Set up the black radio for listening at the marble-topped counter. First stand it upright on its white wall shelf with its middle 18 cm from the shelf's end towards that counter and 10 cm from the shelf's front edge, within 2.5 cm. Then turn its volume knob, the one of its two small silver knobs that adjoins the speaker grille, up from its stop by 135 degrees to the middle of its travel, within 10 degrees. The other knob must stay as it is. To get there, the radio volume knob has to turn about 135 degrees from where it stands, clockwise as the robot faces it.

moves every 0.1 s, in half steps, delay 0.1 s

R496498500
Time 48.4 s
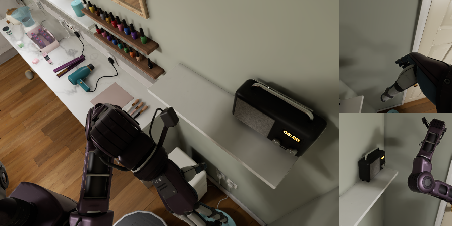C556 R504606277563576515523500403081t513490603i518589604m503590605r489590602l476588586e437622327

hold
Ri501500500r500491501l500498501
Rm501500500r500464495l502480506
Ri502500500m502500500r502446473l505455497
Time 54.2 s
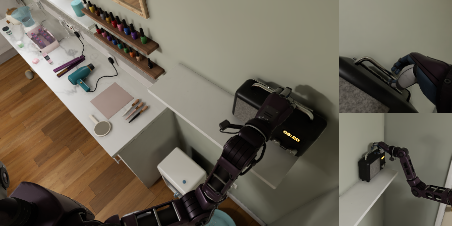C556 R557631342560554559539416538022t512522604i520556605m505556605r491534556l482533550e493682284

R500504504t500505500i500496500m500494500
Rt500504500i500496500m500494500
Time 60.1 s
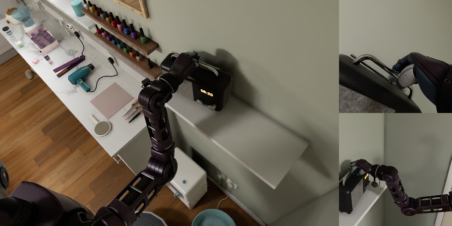C556 R501632386555558560541418541014t510525604i519551604m505552606r491535548l481535544e466684317

Ri500506500m500505499r500499505l501498505
Ri500500501m500500501l501498503
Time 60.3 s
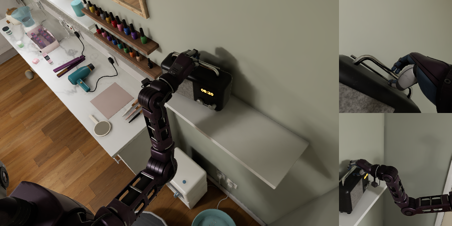C556 R500632386555558560541418541026t512522604i519560605m505560604r491534551l481534547e466684317

Ri501497501m500497501r500499504
Rr500500502l500500501
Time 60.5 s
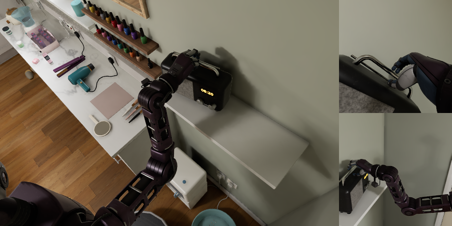C556 R500632386555558560541418541025t512521604i519559605m505559605r491534553l482533548e466684317

R495498498i500498500l500500501
R490492493499500498500r500500501l500500501
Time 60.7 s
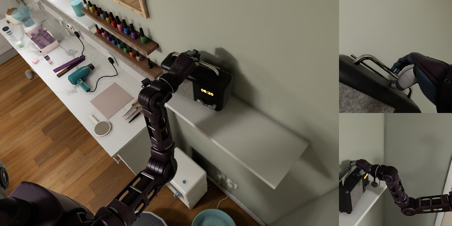C556 R500632386555558560541418541023t512521604i520557606m505557605r491534555l482533549e466684317

R483484486498500496500
R470478468496498491500
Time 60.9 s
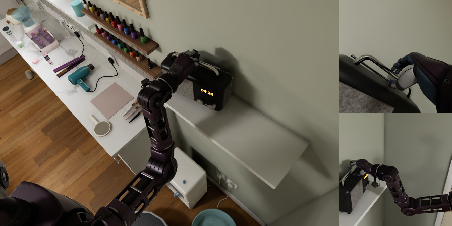C556 R500631386556558560541418541023t512521604i520557606m505557605r491534555l482533549e466684317

R452478449492494484500e492508502
R442488432488490475500e445532519
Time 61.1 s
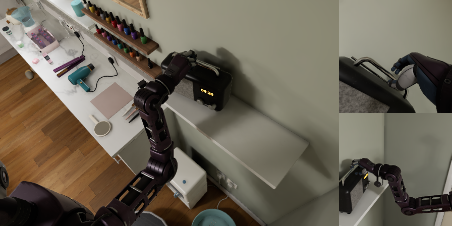C556 R496629381558556559536417544023t512521604i520556606m505557605r491534555l482533550e466685317

R440508428485490467500e395556531
R452526434483490464500t500495501i500506500m500506500e396558522
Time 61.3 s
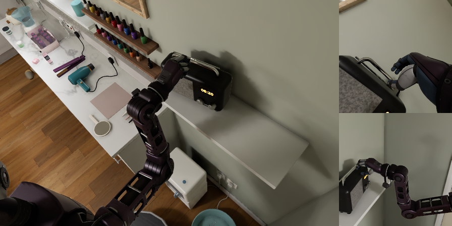C556 R490629374561553559525416549023t512521604i520556606m505557605r491534555l482533550e457690320

R464534446482492462500e437554496
R480536461481490463500t500496500e495548471
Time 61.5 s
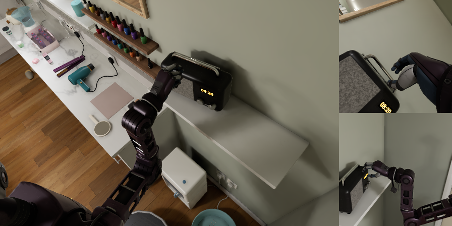C556 R486632368565548559512417554030t512518605i520561606m505561605r491534555l482533550e450695320

R492536473481490465500e547546445
R501536482481490465500e582540425
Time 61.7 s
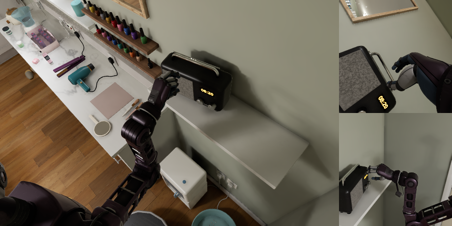C556 R486635365569543558500420559033t512517605i520562606m505563605r491534555l482533550e453700316

R502538486483488464500e595532410
R499538489483488464500e592522404
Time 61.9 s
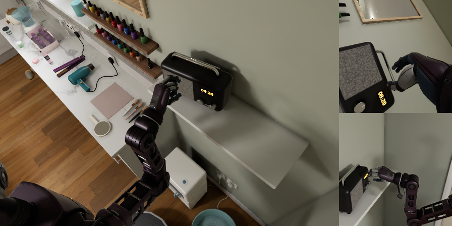C556 R486638364572539558491423563033t512517604i520562606m505563605r491534555l482533550e458701312

R498538490483488464500e577516409
R498536490481488465500e555514419
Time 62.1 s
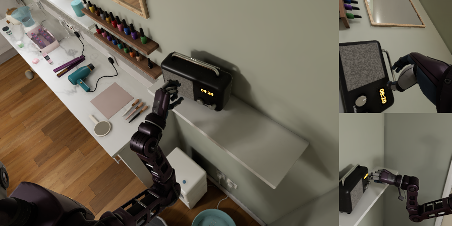C556 R487643363574532559476430568033t512517604i520562606m505563605r491534555l482533550e470705298

R499536487481488465500
R499536487483488464500
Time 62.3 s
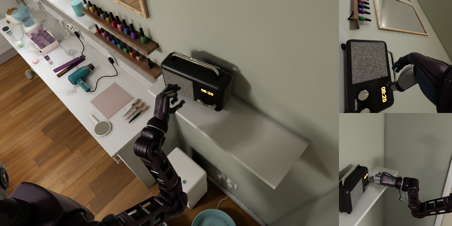C556 R487645362575528560468436570033t512517604i520562606m505563605r491534555l482533550e472705294

R501538488483488464500
R501536488483488464500
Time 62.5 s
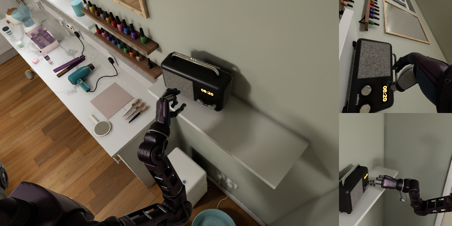C556 R487649361576522561458445572033t512517604i520562606m505563605r491534555l482533550e476707287

R501536488483488464500
R500536487482488462500
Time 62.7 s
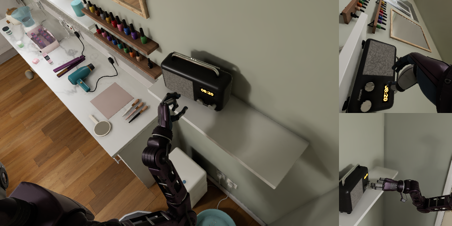C556 R488653360576514564447457573033t512517604i520562606m505563605r491534555l482533550e481706276

R501536488483488464500
R501534488483490464500
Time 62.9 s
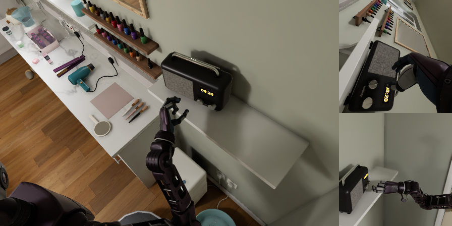C556 R488656359575510565441466573033t512517604i520562606m505563605r491534555l482533550e483706272

R502534490483490468500
R500528491485492472500
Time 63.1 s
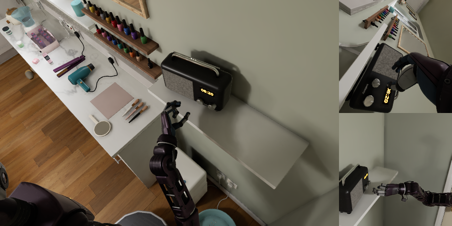C556 R488660357573504568434481572033t512517604i520562606m505563605r491534555l482533550e487702262

R499520494491494480500
R498512496494496487500
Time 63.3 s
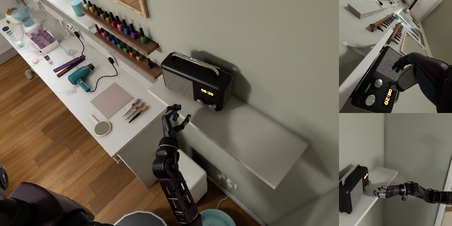C556 R489662357572501569431488572033t512517604i520562606m505563605r491534555l482533550e488701259

hold
hold
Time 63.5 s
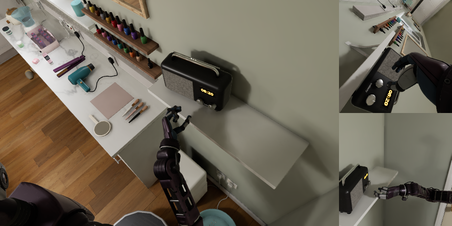C556 R489663356571500570430491571033t512517604i520562606m505563605r491534555l482533550e489699257

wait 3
R498500501
R501500502
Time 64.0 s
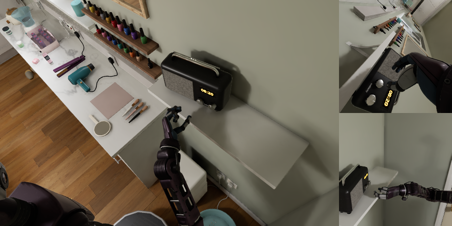C556 R489663356571500570430491571033t512517604i520562606m505563605r491534555l482533550e489699257

R502500504
R501500502
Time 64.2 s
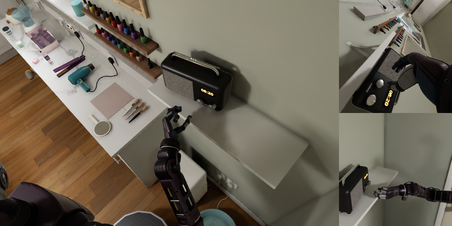C556 R489663357571500570430491571033t512517604i520562606m505563605r491534555l482533550e489699257

hold
hold
hold
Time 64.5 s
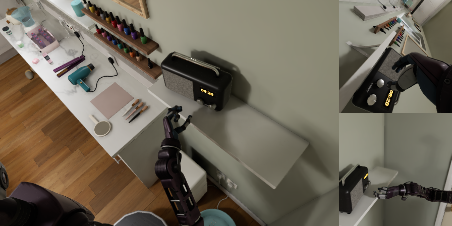C556 R489663357571500570430491571033t512517604i520562606m505563605r491534555l482533550e489699257

R502500504496498495500
R507500506493494490500
R516500510487490482500
